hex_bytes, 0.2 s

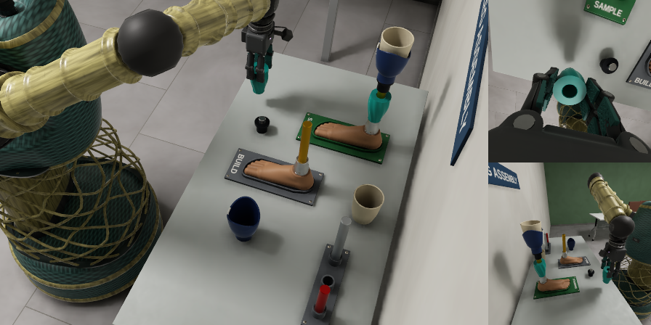R 42 1053 1128, 0 100 0, -37 0 -93, 50. Base. Camera 1192, 0 80 60, 100 0 0

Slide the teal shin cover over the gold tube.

90492F63F800800800A42800800800
